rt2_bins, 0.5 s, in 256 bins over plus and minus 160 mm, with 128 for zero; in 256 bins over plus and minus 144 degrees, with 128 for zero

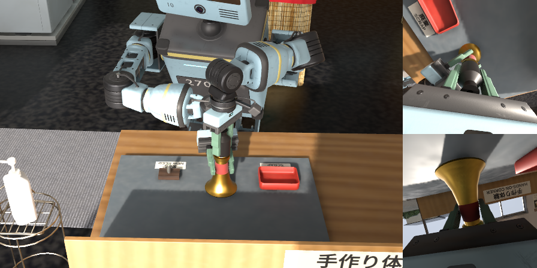R 633 154 88, 87 35 -34, -37 93 0, 40. L 624 151 156, 0 0 -100, 93 -37 0, 43. Base. Camera 1740 388 933, -81 -21 -54, -26 97 0

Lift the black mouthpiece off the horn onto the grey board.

0 128 128 128 128 128 128 195 128 128 129 128 128 159 182 128 128 128
